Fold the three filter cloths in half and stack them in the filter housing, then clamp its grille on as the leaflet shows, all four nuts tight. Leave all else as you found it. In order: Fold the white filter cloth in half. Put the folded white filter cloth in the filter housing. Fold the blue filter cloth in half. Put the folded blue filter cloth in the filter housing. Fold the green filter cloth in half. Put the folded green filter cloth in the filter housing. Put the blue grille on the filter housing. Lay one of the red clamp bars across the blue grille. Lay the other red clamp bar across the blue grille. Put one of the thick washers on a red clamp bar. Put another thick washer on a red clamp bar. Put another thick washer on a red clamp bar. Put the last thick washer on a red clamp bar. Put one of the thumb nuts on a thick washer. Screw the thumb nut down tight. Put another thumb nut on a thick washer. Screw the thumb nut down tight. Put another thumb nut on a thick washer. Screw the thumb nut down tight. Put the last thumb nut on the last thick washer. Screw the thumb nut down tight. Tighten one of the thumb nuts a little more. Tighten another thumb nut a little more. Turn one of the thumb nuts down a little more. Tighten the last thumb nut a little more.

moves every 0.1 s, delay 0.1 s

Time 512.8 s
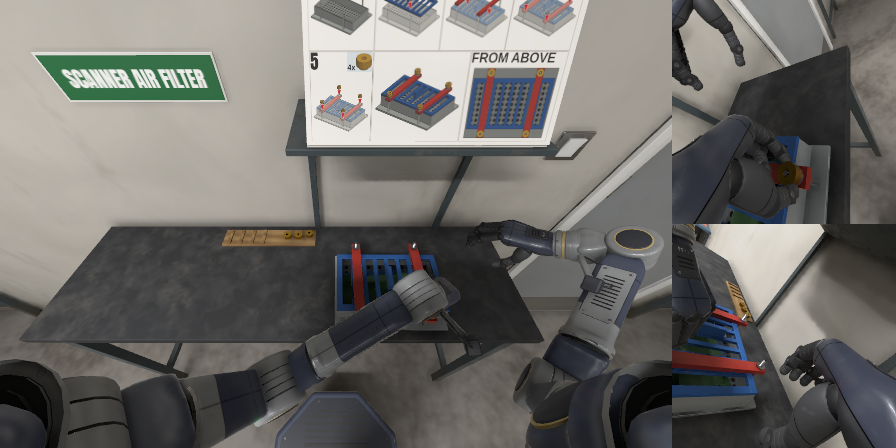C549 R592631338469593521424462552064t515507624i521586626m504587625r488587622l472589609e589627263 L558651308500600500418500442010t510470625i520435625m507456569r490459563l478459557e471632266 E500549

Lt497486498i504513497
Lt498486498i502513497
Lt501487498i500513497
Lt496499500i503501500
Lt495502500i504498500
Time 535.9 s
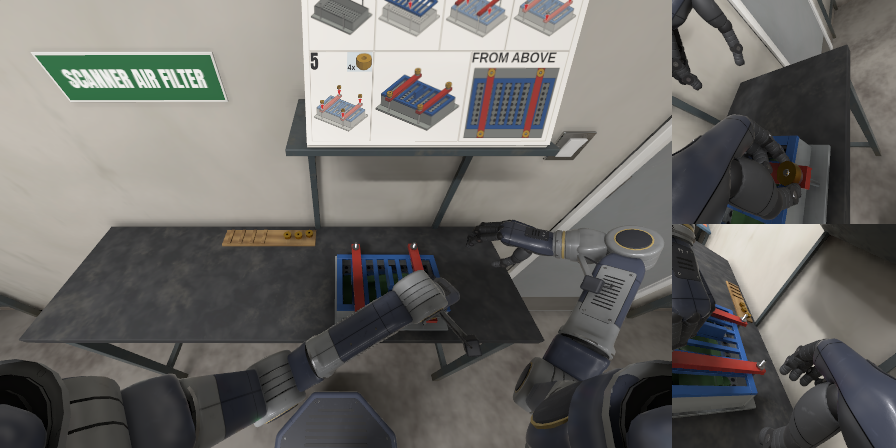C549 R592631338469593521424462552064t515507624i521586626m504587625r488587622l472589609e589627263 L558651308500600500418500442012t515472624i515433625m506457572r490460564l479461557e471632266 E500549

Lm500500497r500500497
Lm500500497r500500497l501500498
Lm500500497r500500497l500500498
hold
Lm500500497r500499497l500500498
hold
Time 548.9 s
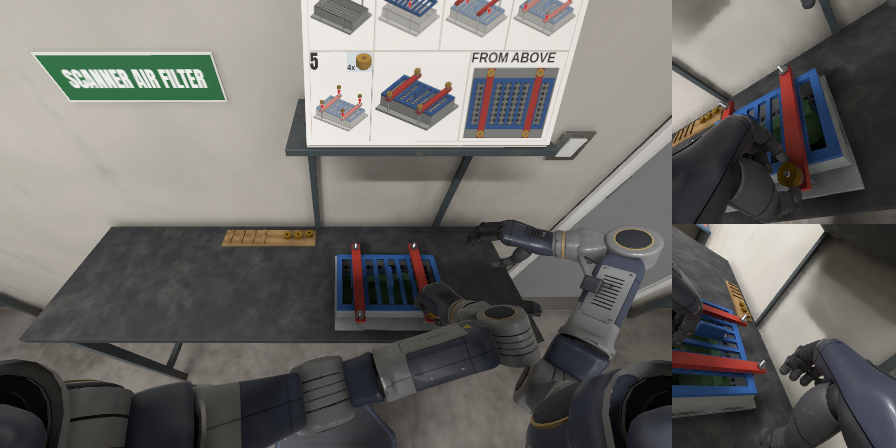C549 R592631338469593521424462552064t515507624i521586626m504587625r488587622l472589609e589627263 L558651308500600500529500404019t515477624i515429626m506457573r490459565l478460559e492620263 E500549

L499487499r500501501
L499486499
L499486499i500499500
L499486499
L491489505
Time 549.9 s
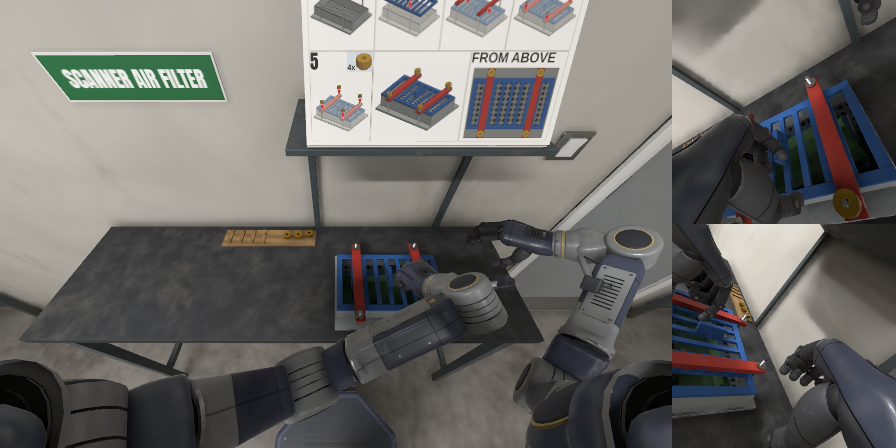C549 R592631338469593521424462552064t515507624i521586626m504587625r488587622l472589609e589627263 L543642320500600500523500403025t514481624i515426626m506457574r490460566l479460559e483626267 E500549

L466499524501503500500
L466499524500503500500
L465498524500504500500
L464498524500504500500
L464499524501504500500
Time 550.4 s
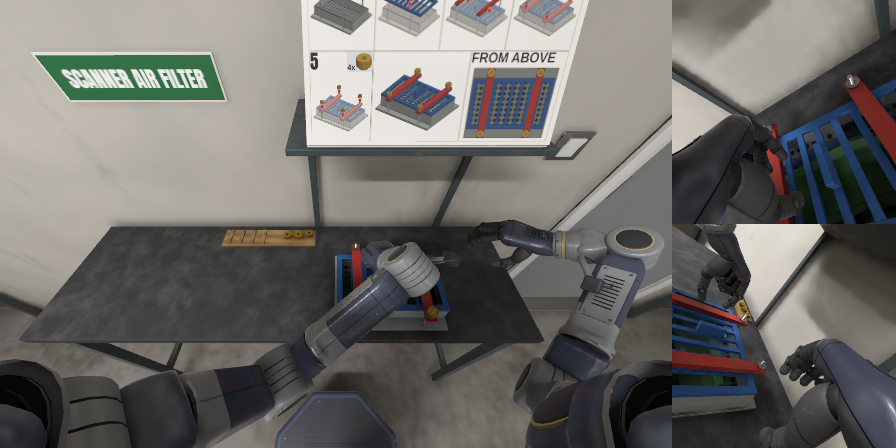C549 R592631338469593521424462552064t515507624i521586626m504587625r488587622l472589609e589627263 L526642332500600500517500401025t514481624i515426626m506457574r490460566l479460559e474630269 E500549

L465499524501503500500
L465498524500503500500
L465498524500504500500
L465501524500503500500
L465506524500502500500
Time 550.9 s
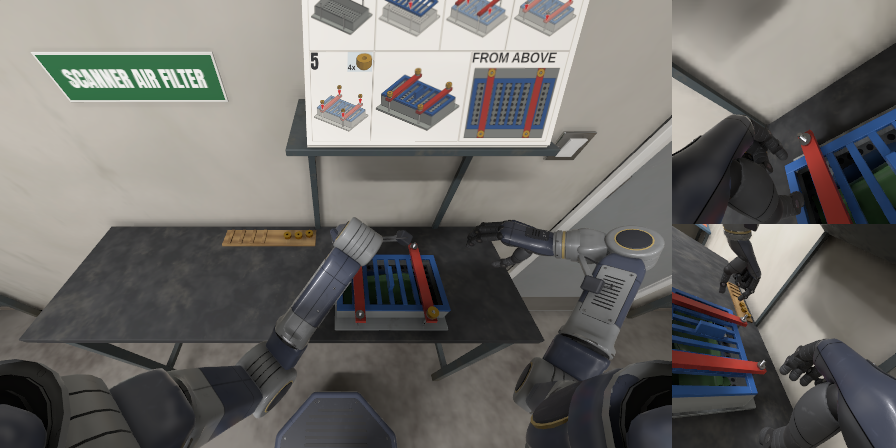C549 R592631338469593521424462552064t515507624i521586626m504587625r488587622l472589609e589627263 L507641346500600500510500401025t514481624i515426626m506457574r490460566l479460559e465632270 E500549

L464509524501502500500
L464509524501502500500
L464509525500502500500
L464509525500502500500
L464509524
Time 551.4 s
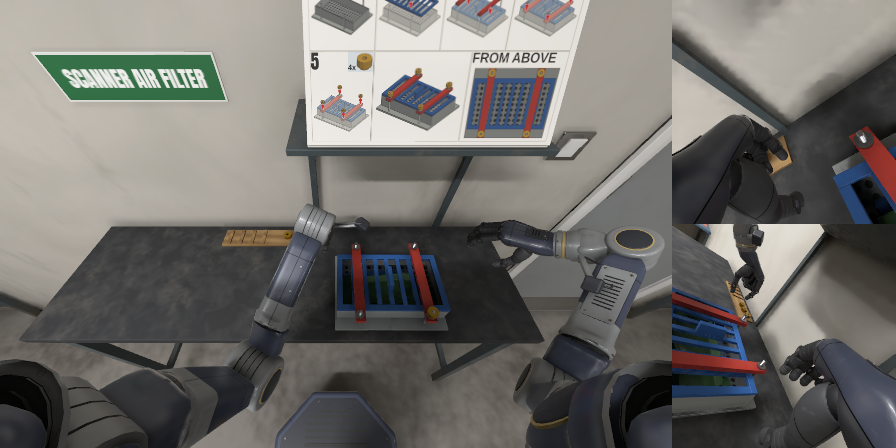C549 R592631338469593521424462552064t515507624i521586626m504587625r488587622l472589609e589627263 L486647361500600500506500400025t514481624i515425626m506457574r490460566l479460559e459633272 E500549

L464509524501502500500
L464509524
L464509524501502500500
L464509524
L464509524500502499500
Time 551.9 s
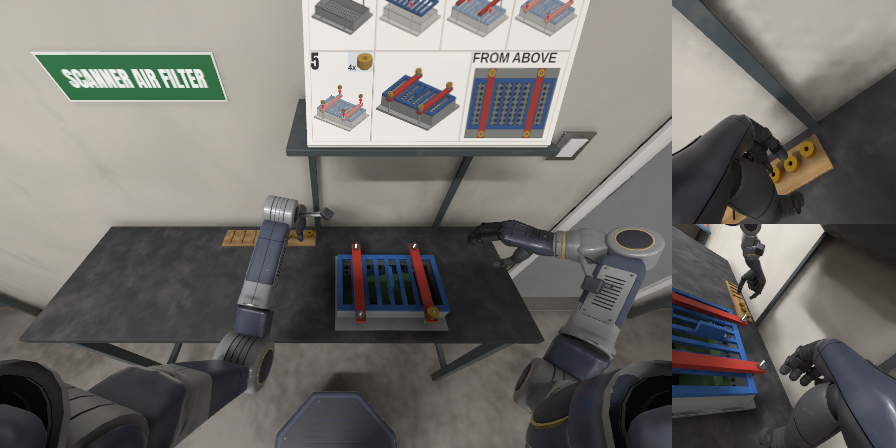C549 R592631338469593521424462552064t515507624i521586626m504587625r488587622l472589609e589627263 L466652374500600500503500400025t514481624i515425626m506457574r490460566l479460559e454631277 E500549

L471511520
L482514512
L489516506
L491516504
L491516504
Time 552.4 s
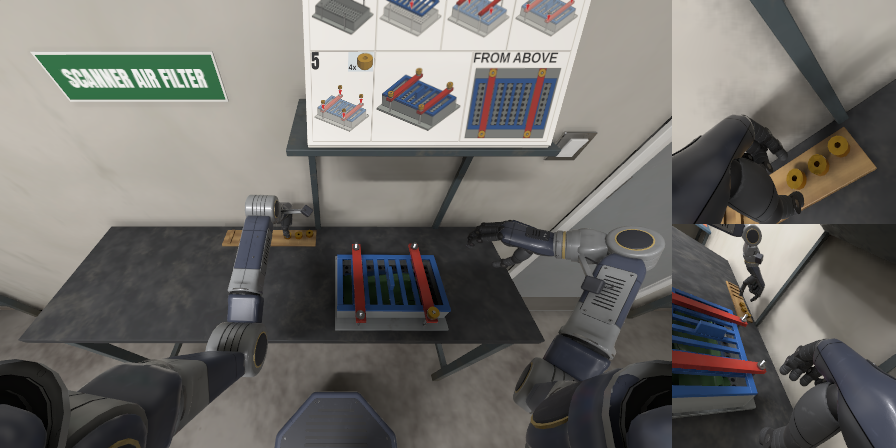C549 R592631338469593521424462552064t515507624i521586626m504587625r488587622l472589609e589627263 L457660381501600500501500400025t514481624i515425626m506457574r490460566l479460559e452630280 E500549

L491517504
L493513503
hold
L499500500
hold
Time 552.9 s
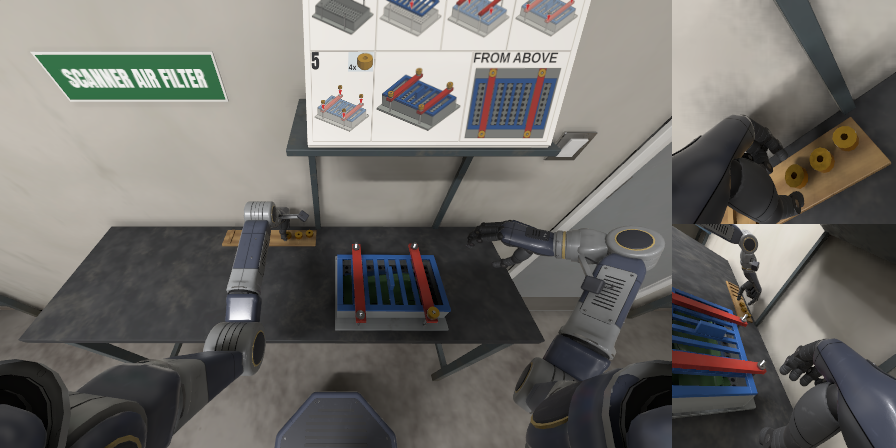C549 R592631338469593521424462552064t515507624i521586626m504587625r488587622l472589609e589627263 L454666383501600500501500400025t514481624i515425626m506457574r490460566l479460559e451630281 E500549

hold
L499500499
L499502499
L499504499501500501500
L500505499
L500505498
L499504499500501500500
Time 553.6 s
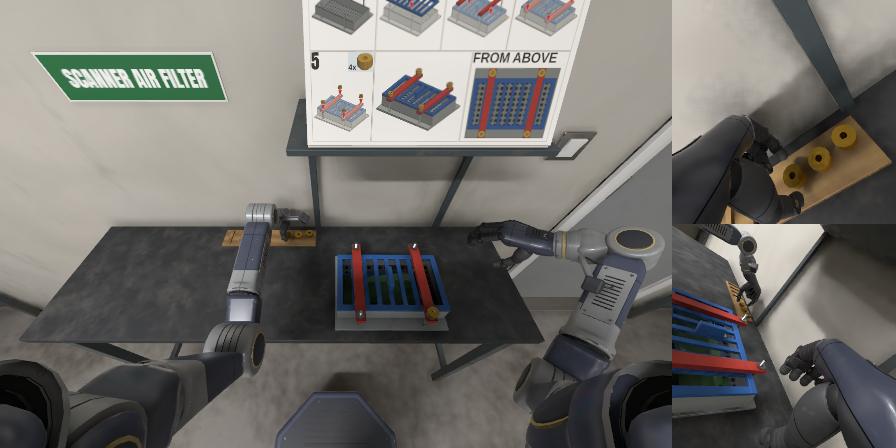C549 R592631338469593521424462552064t515507624i521586626m504587625r488587622l472589609e589627263 L454668383500600501501501400025t514481624i515425626m506457574r490460566l479460559e451630280 E500549

L499504499
L499503499
L500503499
hold
hold
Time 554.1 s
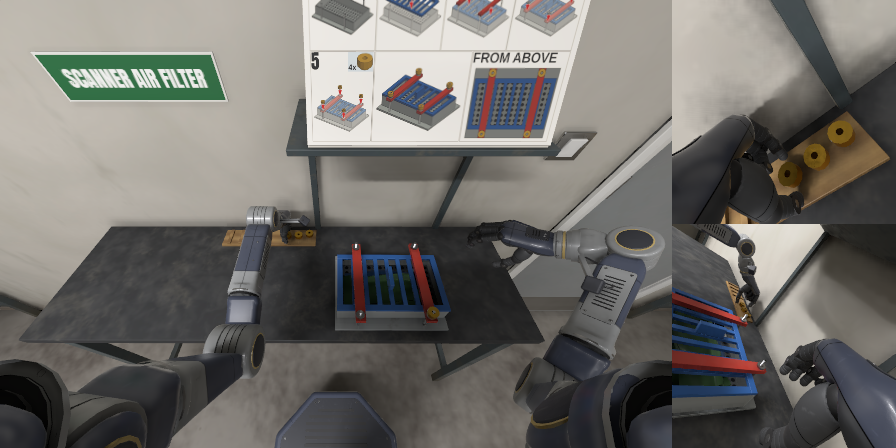C549 R592631338469593521424462552064t515507624i521586626m504587625r488587622l472589609e589627263 L454670383500600500500500400025t514481624i515425626m506457574r490460566l479460559e451630280 E500549

L499499499
hold
Lt501495500i500506500
hold
L498500499t501495500i500506500
Lt500496500i500506500
Lt500496500i500506500
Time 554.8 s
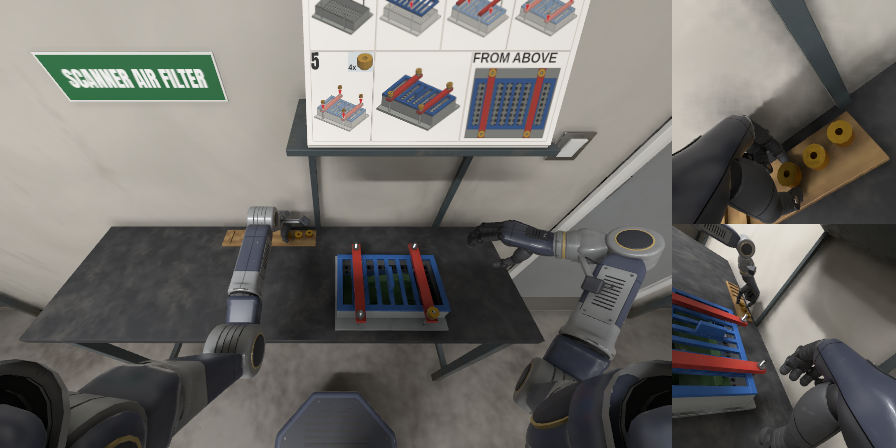C549 R592631338469593521424462552064t515507624i521586626m504587625r488587622l472589609e589627263 L454670383500600500500500400017t515476624i515432626m506457574r490460566l479460559e451630280 E500549

Lt500496500i500506500
Lt500496500i500502499
Lt500496499i501506498
Lt500492498i501511497m500500497r500499498l500500498
Lt501487496i502514496r500500497
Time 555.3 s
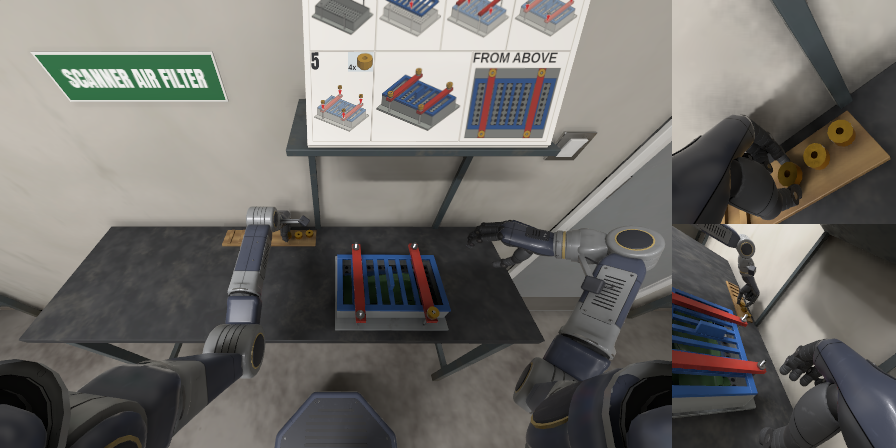C549 R592631338469593521424462552064t515507624i521586626m504587625r488587622l472589609e589627263 L454670383500600500500500400012t515473625i515435626m506457574r490460566l479460559e451630280 E500549

Lm500500497r500500497l501500497
Lt501486496i502513496m500500497r500500497
Lm500500497r500500497l501500498
Lt501487497m500500497r500500497l500500498
hold
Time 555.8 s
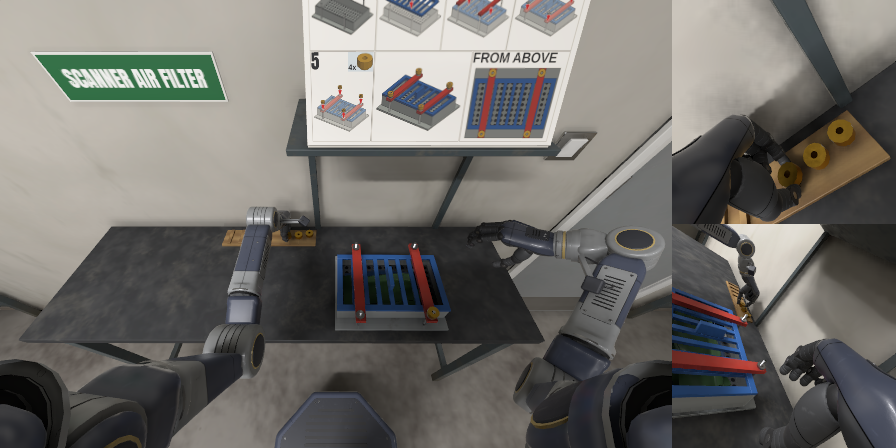C549 R592631338469593521424462552064t515507624i521586626m504587625r488587622l472589609e589627263 L454670383500600500500500400011t515473624i516437625m506456569r490460561l479460555e451630280 E500549

Lm500500497r500499497l500500498
hold
Lm500500497r500499498l500499498
hold
Lm500499498r499499498
hold
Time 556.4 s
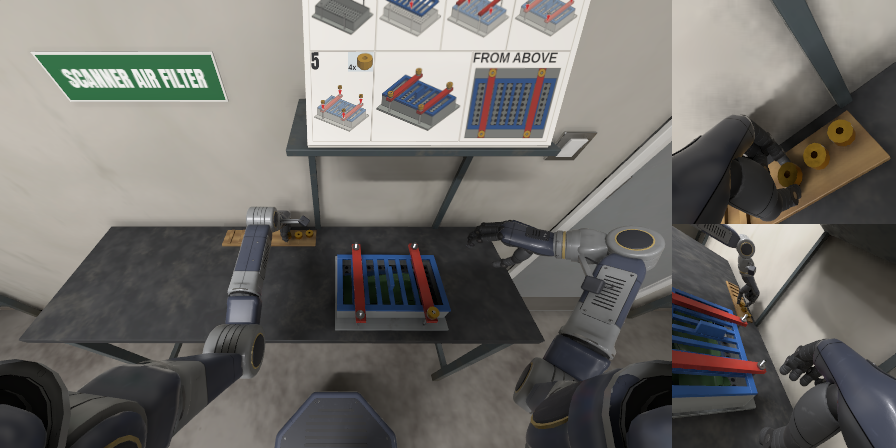C549 R592631338469593521424462552064t515507624i521586626m504587625r488587622l472589609e589627263 L454670383500600500500500400011t515473624i516437625m506456563r490458557l479459552e451630280 E500549

L499498498m500499499r500499499l500499499
L499496498
L500493499
L500488499
L499484499
L499484499
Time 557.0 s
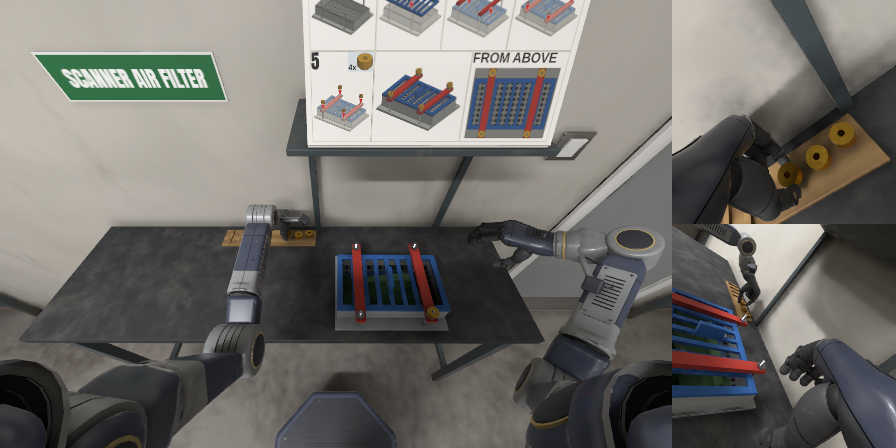C549 R592631338469593521424462552064t515507624i521586626m504587625r488587622l472589609e589627262 L454666383500600501500501400012t515473624i515437625m506455563r490458556l478458551e451630280 E500549

L504482496500501500500
L513479491500503500500
L519476487500504500500
L521476486499504500500t503486496r499499500
L521475486499504500500
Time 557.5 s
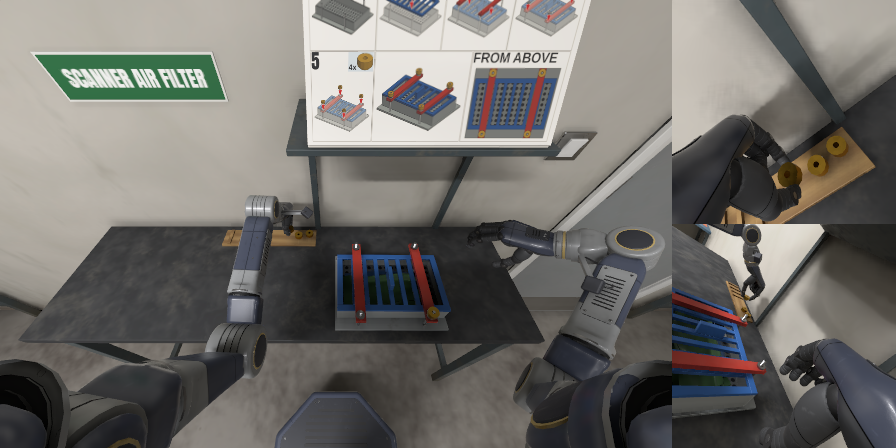C549 R592631338469593521424462552064t515507624i521586626m504587625r488587622l472589609e589627262 L460655379499600501496501400012t515473624i515437625m506455563r490458556l478458551e452630280 E500549

L521475486500505499500
L525480488500506499500t501487497
L532488490499506500500
L536492492499507500500
L538494492500507500500
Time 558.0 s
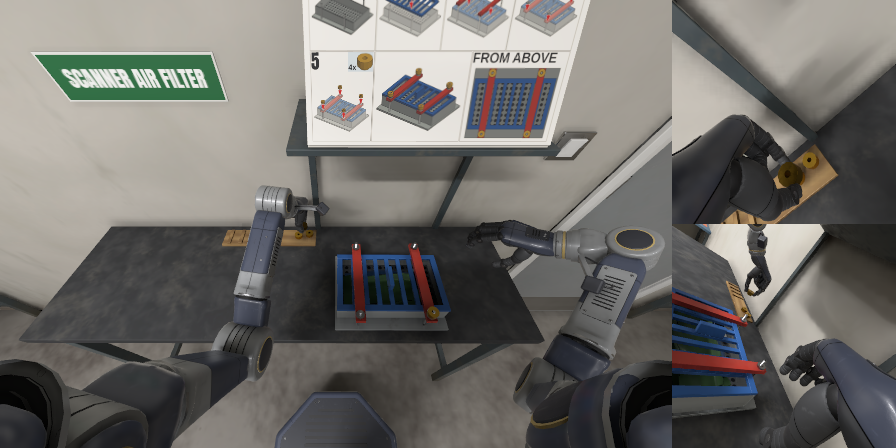C549 R592631338469593521424462552064t515507624i521586626m504587625r488587622l472589609e589627263 L473646374500600500487500401012t516473624i515437625m506455563r490457556l478458551e455629280 E500549

L538494492500507499500
L538493492500508499500
L537493492500508500500
L537494491500507500500
L537493492500507500500
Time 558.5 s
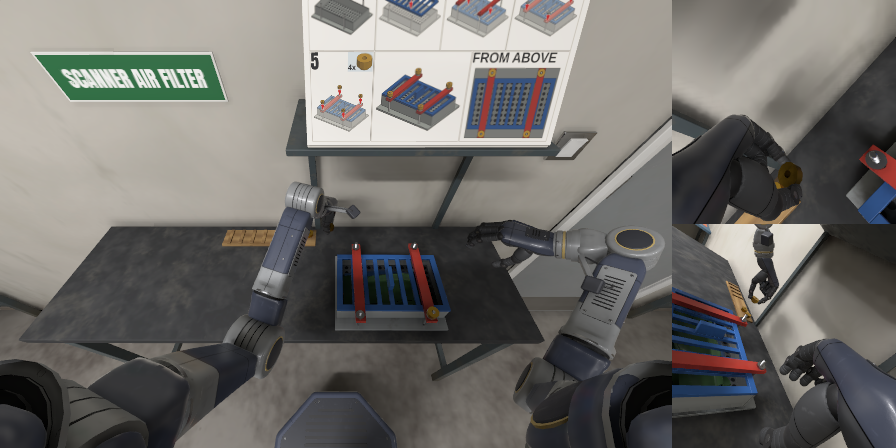C549 R592631338469593521424462552064t515507624i521586626m504587625r488587622l472589609e589627263 L497643370500600500472500404012t516473624i515437625m506455563r490457556l478458551e461627282 E500549

L537493492500507499500
L537495492500507499500
L536498493500507500500
L536499493500507500500
L536499493501507499500
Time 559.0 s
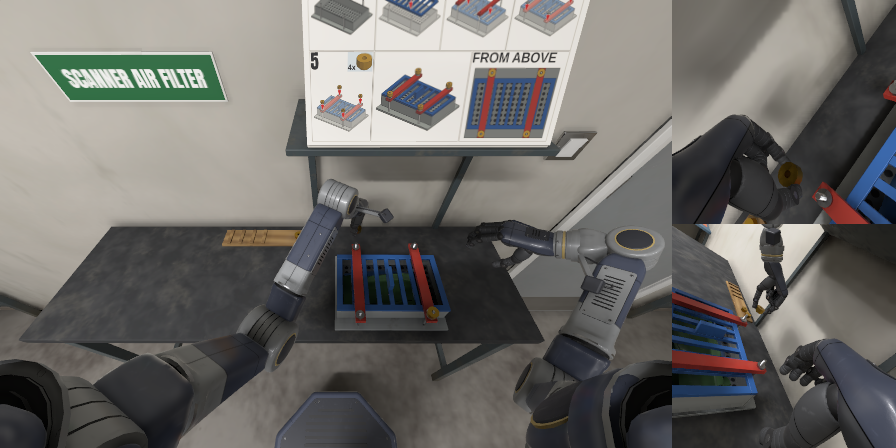C549 R592631338469593521424462552064t515507624i521586626m504587625r488587622l472589609e589627263 L517641367499600499460499409012t516473624i515437625m506455563r490457556l478458551e468623285 E500549

L535499494501506499500
L535500494500506500500
L535499493500506500500
L535499493500506499500
L535499493500507499500
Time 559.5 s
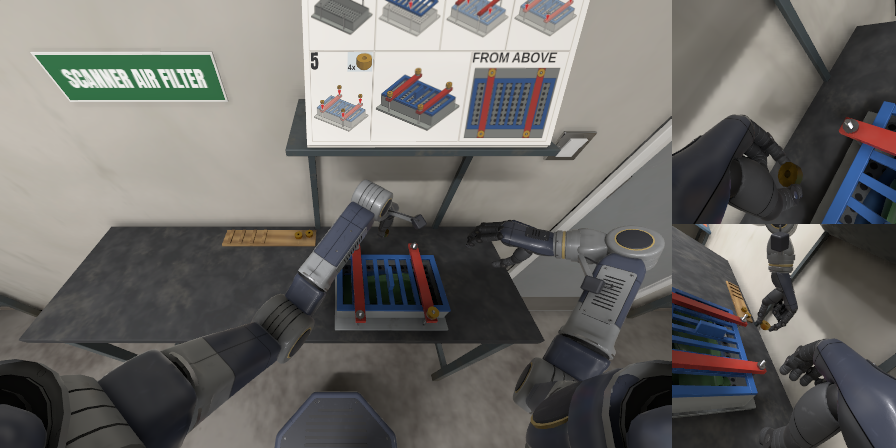C549 R592631338469593521424462552064t515507624i521586626m504587625r488587622l472589609e589627263 L535641364500600500450499413012t516473624i515437625m506455563r490457556l478458551e474618287 E500549

L535499493501507500500
L531502494501505500500
L523506495500503499500
L517508496500503499500
L516509496
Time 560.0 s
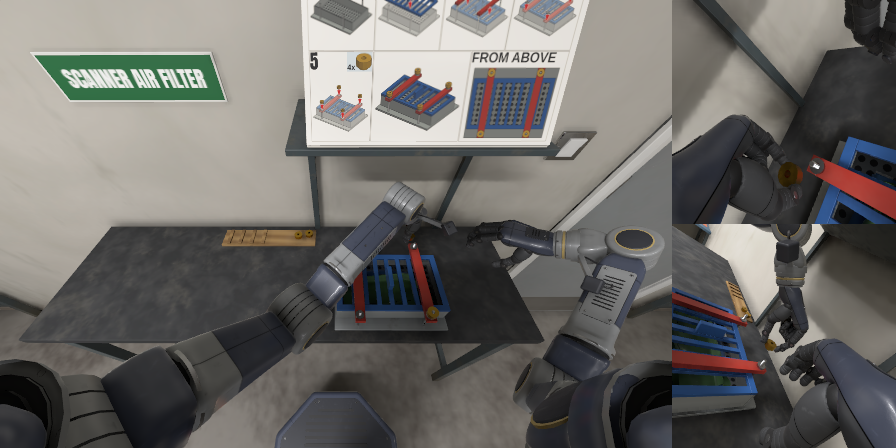C549 R592631338469593521424462552064t515507624i521586626m504587625r488587622l472589609e589627263 L553643362500600499441499419012t516473624i515437625m506455563r490457556l478458551e482612289 E500549

L512507497501502499500
hold
L500499498500500500500
hold
hold
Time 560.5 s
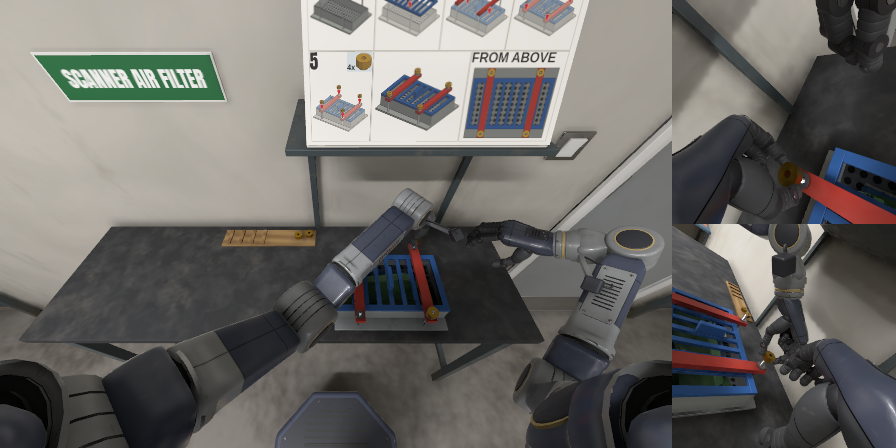C549 R592631338469593521424462552064t515507624i521586626m504587625r488587622l472589609e589627263 L558646361500600500439500421012t516473624i515437625m506455563r490457556l478458551e484610289 E500549

hold
L498500499
hold
Lt500486496
L499500499
hold
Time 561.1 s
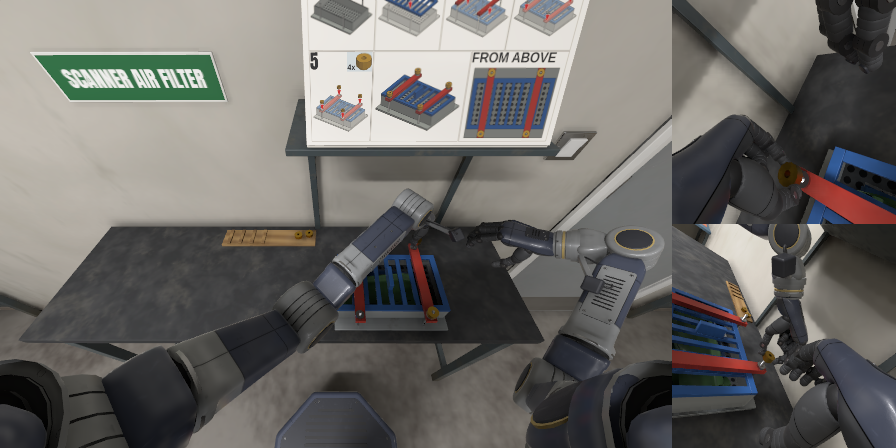C549 R592631338469593521424462552064t515507624i521586626m504587625r488587622l472589609e589627263 L558646361500600500439500421012t515473624i515437625m506455563r490457556l478458551e484610289 E500549

L498500499
L498500499
hold
L499500499
L499501499
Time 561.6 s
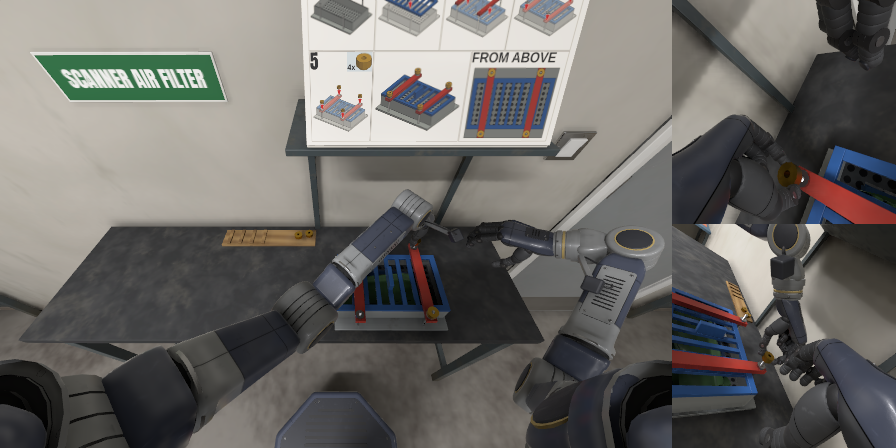C549 R592631338469593521424462552064t515507624i521586626m504587625r488587622l472589609e589627263 L558647361500600500439500421012t515473624i515437625m506455563r490457556l478458551e484610289 E500549

hold
L499500499
L499500499
L499500498
L499501498
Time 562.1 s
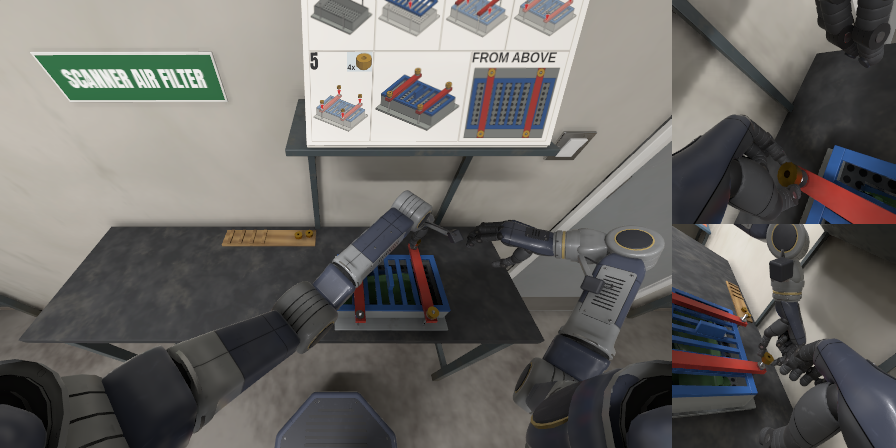C549 R592631338469593521424462552064t515507624i521586626m504587625r488587622l472589609e589627263 L558647361500600500439500421012t515473624i515437625m506455563r490457556l478458551e484610289 E500549

hold
L498500499
L498500499t503487497
L499501499
L499501499
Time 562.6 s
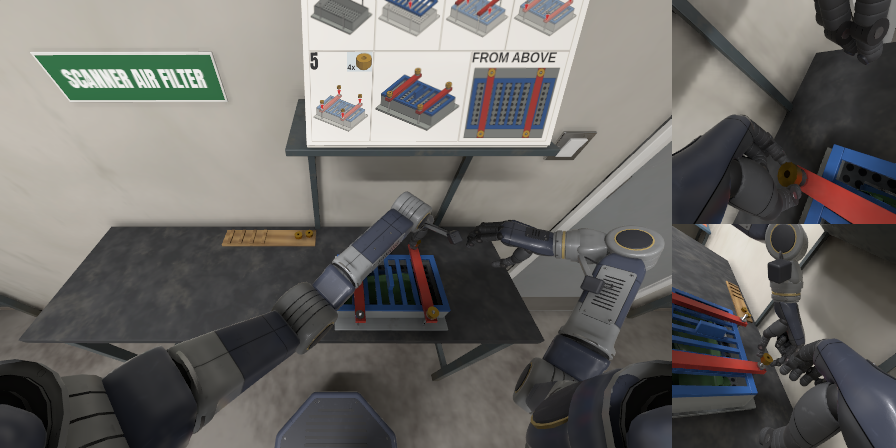C549 R592631338469593521424462552064t515507624i521586626m504587625r488587622l472589609e589627263 L558648361500600500439500421012t515473624i515437625m506455563r490457556l478458551e484610289 E500549

hold
L499500499
L499501498
Lt501486496
L499500499
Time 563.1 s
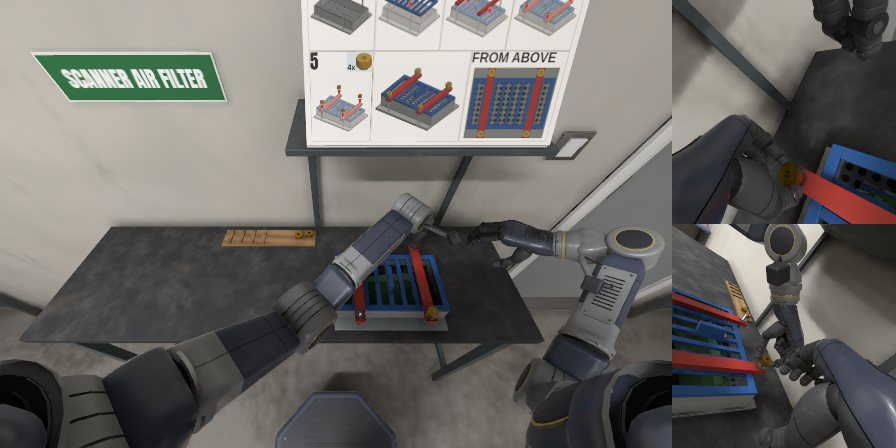C549 R592631338469593521424462552064t515507624i521586626m504587625r488587622l472589609e589627263 L558649361500600500439500421012t516473624i515437625m506455563r490457556l478458551e484611289 E500549

L499500499
L499500499
L498500499
L498501499
hold
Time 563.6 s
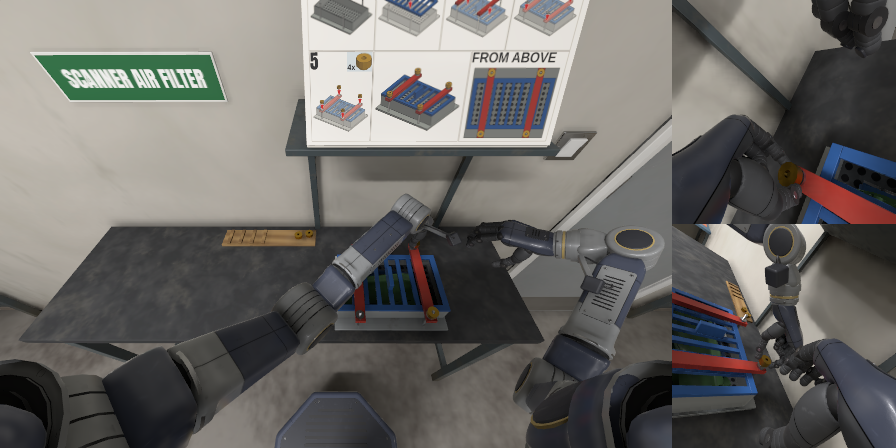C549 R592631338469593521424462552064t515507624i521586626m504587625r488587622l472589609e589627263 L558650361500600500439500421012t516473624i515437625m506455563r490457556l478458551e484611289 E500549

L499500498
L499500498
L499500499
L499500499
L499501499
hold
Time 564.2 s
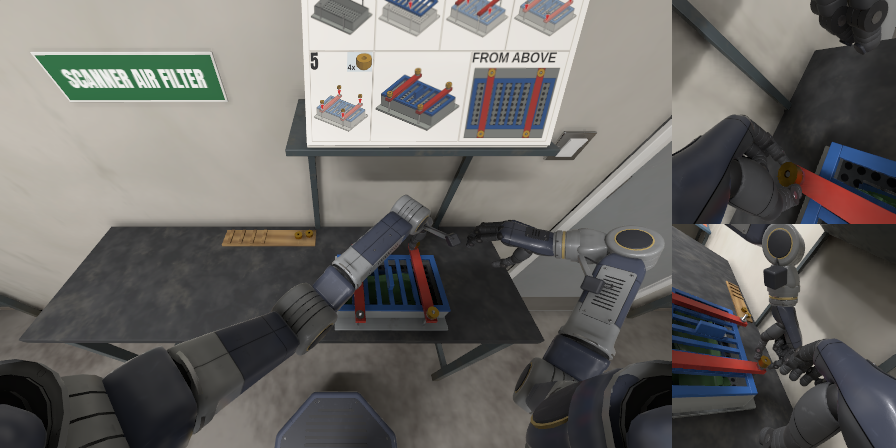C549 R592631338469593521424462552064t515507624i521586626m504587625r488587622l472589609e589627263 L558650361500600500439500421012t516473624i515437625m506455563r490457556l478458551e484611289 E500549

hold
Lt501496499i501504499m500500501r500500501l500500501
Lt500504500i500496500m500500502r500501502
Lt500504500i500495500m500500503r500501502l500501502
Lt501503500i499496500m500500503r500500502l501501502
Lr500500502
Lm500500502r500500502l501500502
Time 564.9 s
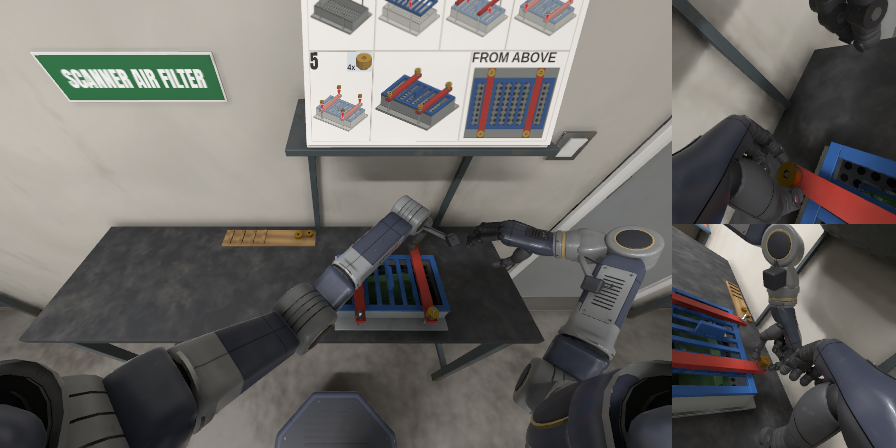C549 R592631338469593521424462552064t515507624i521586626m504587625r488587622l472589609e589627263 L558651361500600500439500421018t517477624i515432625m506455567r490458560l479459555e484611289 E500549

Lt501499500i500502500
Lt501495499i501505499m500500502r500500501
Lt500490499i501511499r500500501
Lt500487498i501513498
Lt497489498i501511498l500500501
Li502511497
Lt496489498i503511497m500500501r500500501
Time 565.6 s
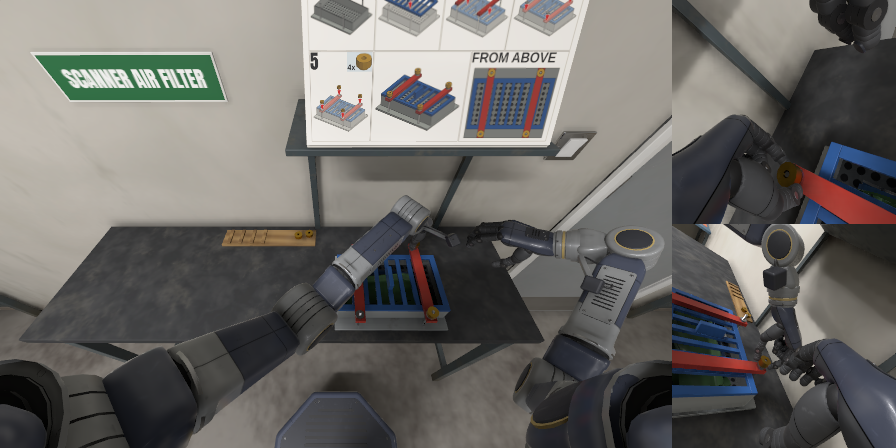C549 R592631338469593521424462552064t515507624i521586626m504587625r488587622l472589609e589627263 L558651361500600500439500421012t516473624i515437626m506455569r490458561l478459556e484611289 E500549

Lt496488498i505511497
Lt495487498i505512497
Lt496486497i505513496
Lt496486497i503513496
Lt498485498i501513497
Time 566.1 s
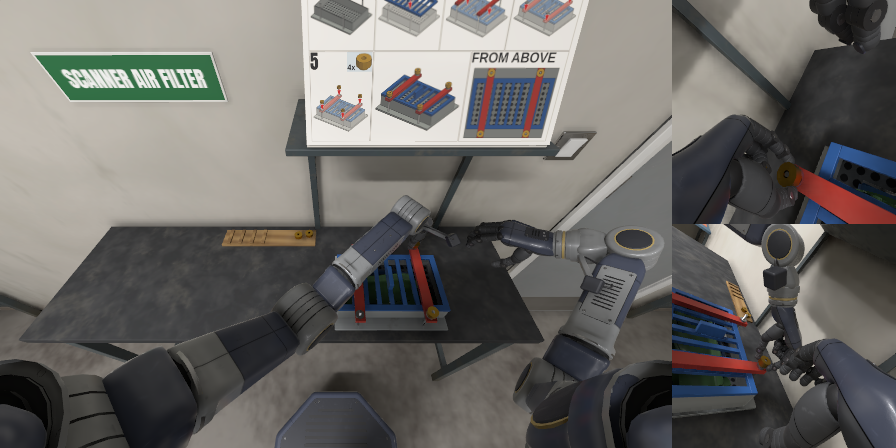C549 R592631338469593521424462552064t515507624i521586626m504587625r488587622l472589609e589627263 L558651361500600500439500421009t508471624i524439626m506455569r490458562l478459556e484611289 E500549

Li500513496
Lt496497500i503502500
Lt495500500i504499500
Lt496502500i503498500
Lt501505500i499495500
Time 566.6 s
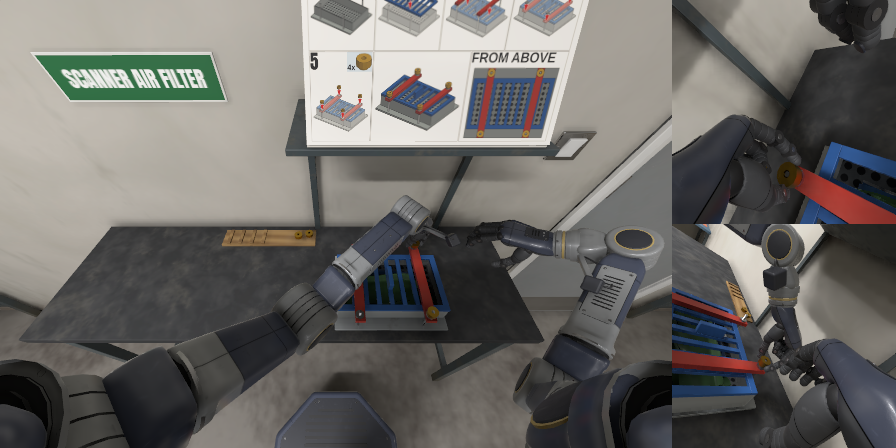C549 R592631338469593521424462552064t515507624i521586626m504587625r488587622l472589609e589627263 L558651361500600500439500421005t500468624i531441626m506455569r490458562l478459556e484611289 E500549

L499499498t509508500i492493500
Lt515508500i486493500
Lt515505500i486495500
Lt509499499i492501499
Lt504492498i498508498
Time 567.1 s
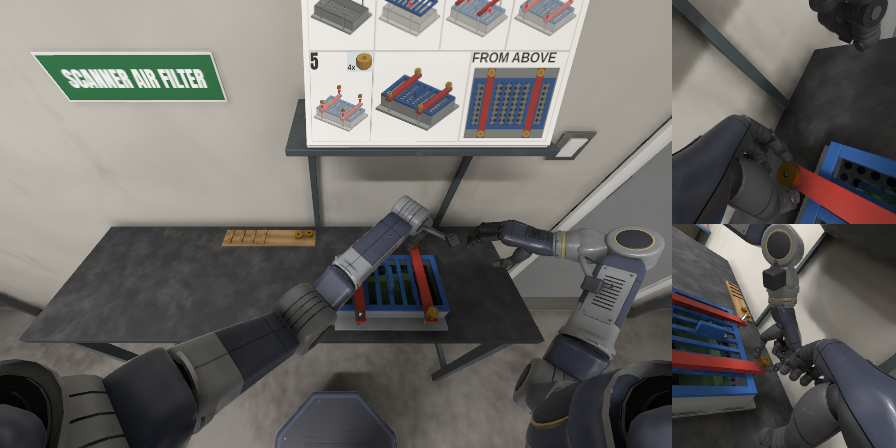C549 R592631338469593521424462552064t515507624i521586626m504587625r488587622l472589609e589627263 L558651361500600500439500421018t515477625i516432626m506455569r490458562l478459556e484611289 E500549

Lt501488498i501513498
Lt498489498i502512498
hold
Lt497489498
Lt496489498i503511497
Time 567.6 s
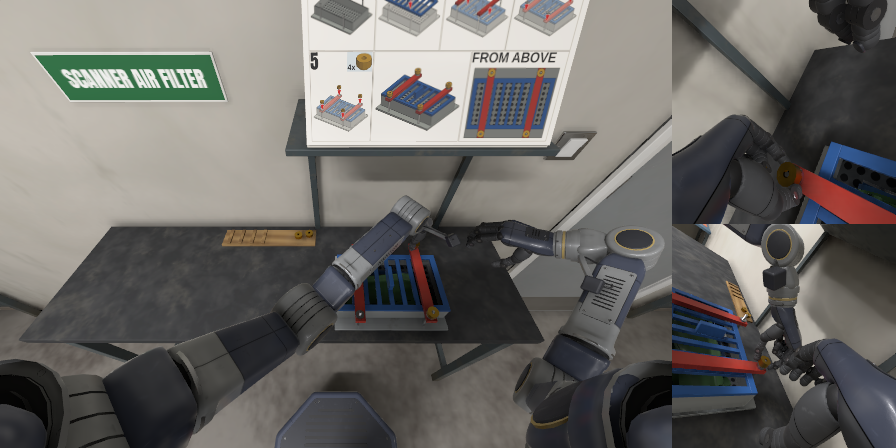C549 R592631338469593521424462552064t515507624i521586626m504587625r488587622l472589609e589627263 L558651361500600500439500421012t516473624i516437626m507455569r490458562l478459556e484611289 E500549

Lt495488498i504512497
Lt495487497i505512496
Lt496486497i505513496
Lt497485498i503514497
Li501514497
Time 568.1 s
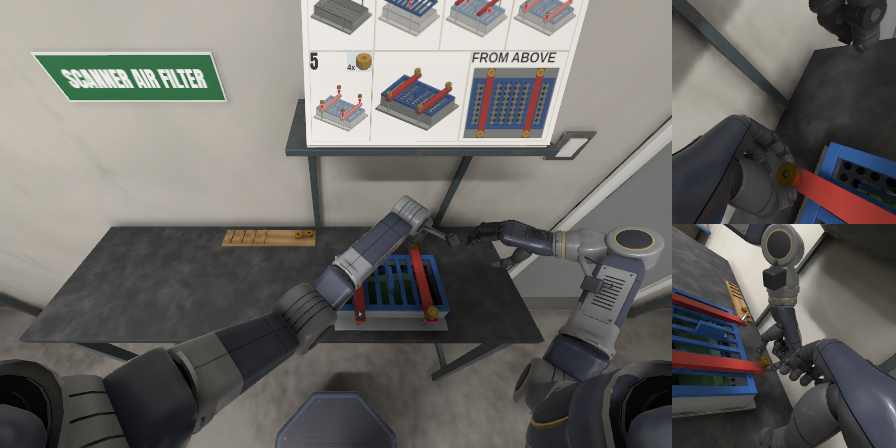C549 R592631338469593521424462552064t515507624i521586626m504587625r488587622l472589609e589627263 L558651361500600500439500421008t507471624i525439626m506455569r490458562l478459556e484611289 E500549

Lt496496500i503504500
Lt496499500i504501499
Lt495501500i504499499
Lt499504500i501497500
Lt505507500i494493500
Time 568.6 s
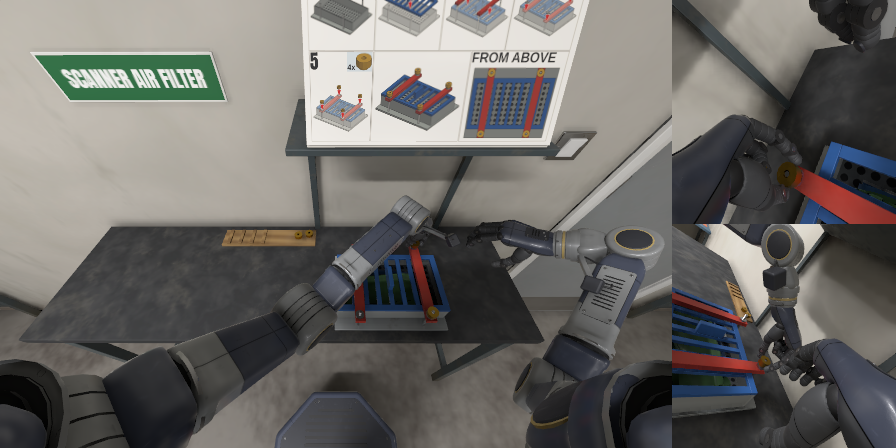C549 R592631338469593521424462552064t515507624i521586626m504587625r488587622l472589609e589627263 L558651361500600500439500421005t499468624i532441625m506455569r490458562l478459556e484611289 E500549

Lt513508500i487492500
Lt516506500i485494500
Lt512502499i490499499
Lt506495499i496505499
Lt502489498i500511498
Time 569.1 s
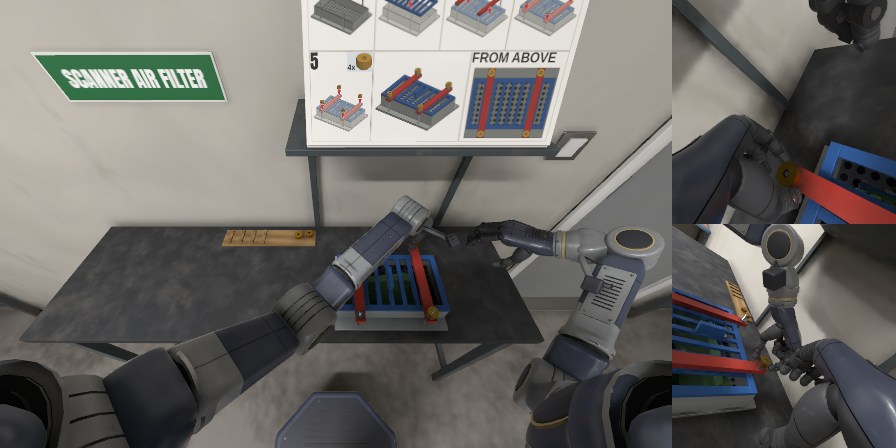C549 R592631338469593521424462552064t515507624i521586626m504587625r488587622l472589609e589627263 L558651361500600500439500421016t516476624i515433625m507455569r490458562l478459556e484611289 E500549

Lt500488498i501513498
Lt498490498i502511498
Lt497490498i502511497
Lt496489498i503511497
Lt496488498i505512497
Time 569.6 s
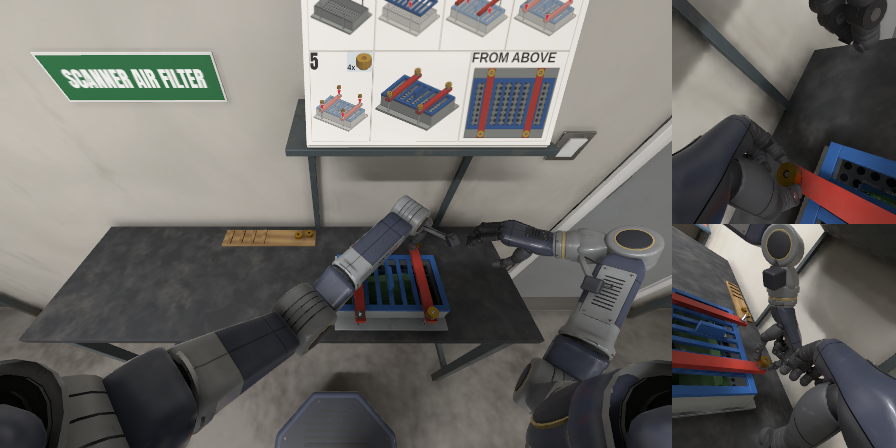C549 R592631338469593521424462552064t515507624i521586626m504587625r488587622l472589609e589627263 L558651361500600500439500421012t515473624i516437626m507455569r490458562l478459556e484611289 E500549

Lt495487498i505512497
Lt496486497i505513496
Lt497485497i503514496
Lt498485498
Li499513496
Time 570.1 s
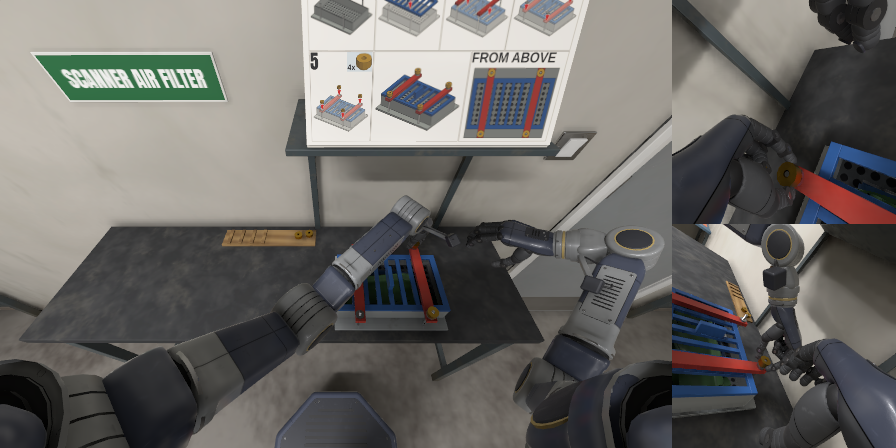C549 R592631338469593521424462552064t515507624i521586626m504587625r488587622l472589609e589627263 L558651361500600500439500421007t505469624i527440626m506455569r490458562l478459556e484611289 E500549

Lt496498500i503502500
Lt495502500i504499500
Lt497503500i503498500
Lt503506500i498495500
Lt510508500i490492500
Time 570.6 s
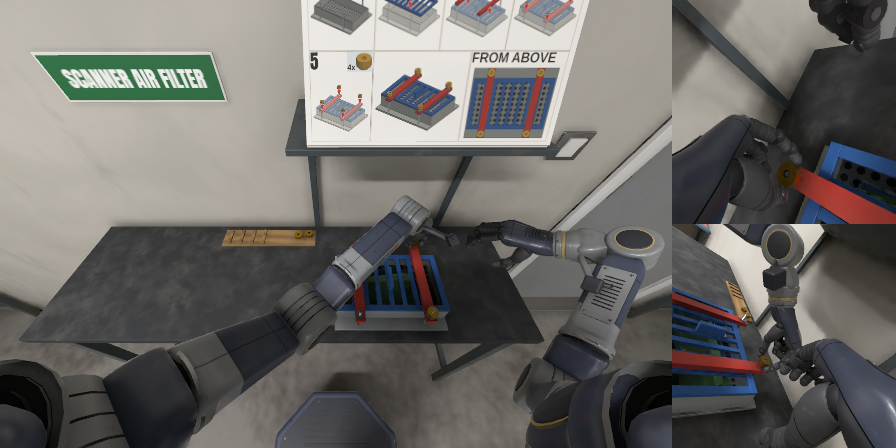C549 R592631338469593521424462552064t515507624i521586626m504587625r488587622l472589609e589627263 L558651361500600500439500421006t499469624i532441625m506455569r490458562l478459556e484611289 E500549

Lt516507500i485493500
Lt514504500i487497500
Lt508498499i493503499
Lt503491498i499509498
Lt501488498i502513498
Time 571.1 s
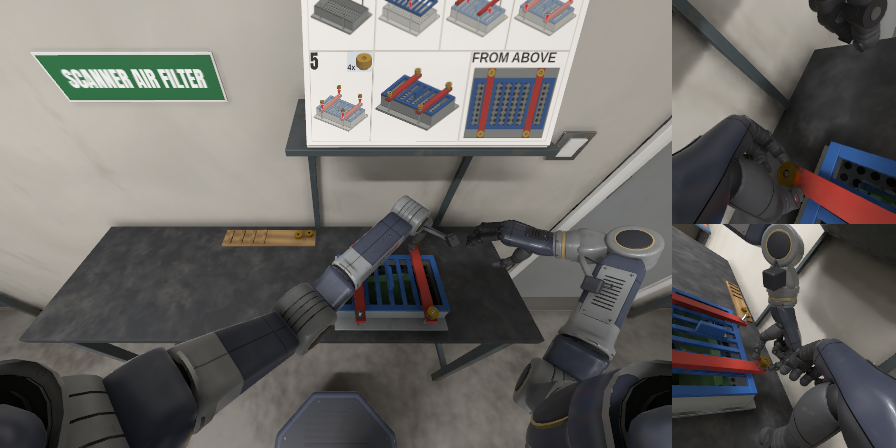C549 R592631338469593521424462552064t515507624i521586626m504587625r488587622l472589609e589627263 L558651361500600500439500421015t517475624i515434625m507455569r490458562l478459556e484611289 E500549

Lt498489498i502512498
hold
Lt497489498i503511497
Lt496488498
Lt495487497i504512496
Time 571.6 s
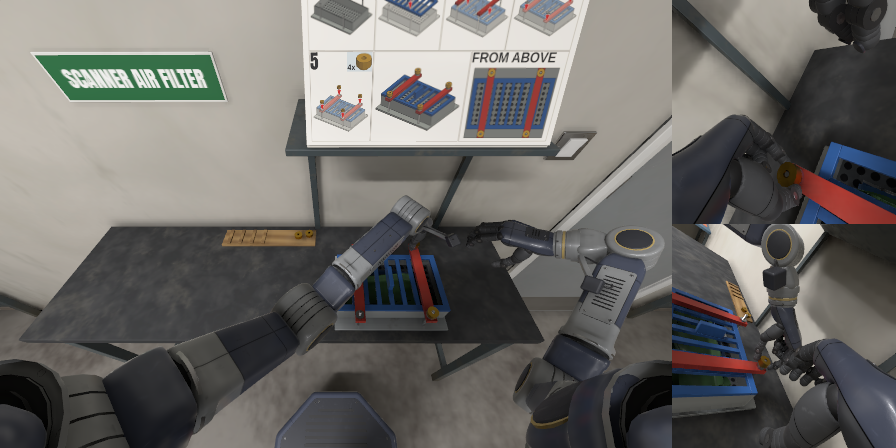C549 R592631338469593521424462552064t515507624i521586626m504587625r488587622l472589609e589627263 L558651361500600500439500421012t515473624i516437626m507455569r490458562l478459556e484611289 E500549

Lt495486497i504513496
Lt496486498i504514497
Lt498485498i503514497
Lt500486498i501514496
Lt496497500i503503499
